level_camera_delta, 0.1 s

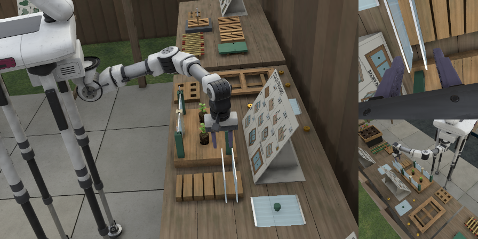R 58 858 1075, 1 100 0, -100 1 3, 44. Base. Camera 1058, -6 56 82, 99 11 0

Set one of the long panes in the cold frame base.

R497530482500500500500 B500500500
